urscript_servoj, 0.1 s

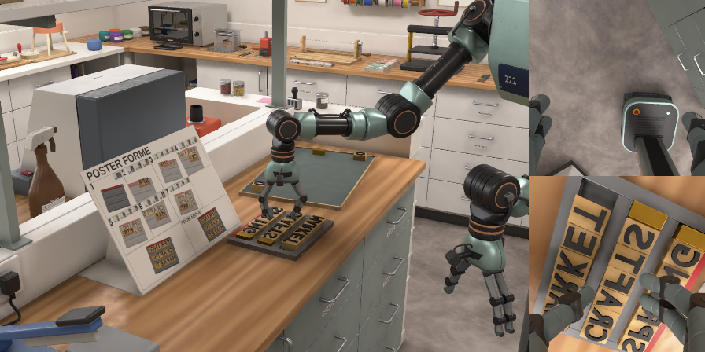R joints 37 9 59 8 -96 23, 603 -321 68, 0 0 -100, 88 -47 0, 45, tips 0 -31 145, 12 30 147, -12 31 147. L joints 17 8 97 8 -114 91, 497 281 107, 0 0 -100, 0 -100 0, 126, tips 0 75 145, 12 -74 147, -12 -74 147. Torso joints 846. Base. Camera 1280 1063 760, -38 -85 -36, -91 41 0
servoj([0.6462, 0.1656, 1.0214, 0.1353, -1.6716, 0.4074]) # right
rq_move(165) # right
set_thumb([0.000, -0.031, 0.145]) # right
set_index([0.012, 0.030, 0.147]) # right
set_middle([-0.012, 0.031, 0.147]) # right
servoj([0.3053, 0.1390, 1.6844, 0.1462, -1.9878, 1.5883]) # left
rq_move(0) # left
set_thumb([0.000, 0.075, 0.145]) # left
set_index([0.012, -0.074, 0.147]) # left
set_middle([-0.012, -0.074, 0.147]) # left
set_torso([0.846])
set_base([0.000, 0.000, 0.0000])

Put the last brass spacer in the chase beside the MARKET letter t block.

servoj([0.6406, 0.2540, 1.0071, 0.2046, -1.6608, 0.1063]) # right
rq_move(164) # right
servoj([0.3055, 0.1396, 1.6836, 0.1466, -1.9872, 1.5882]) # left
set_base([0.000, 0.000, 0.0003])
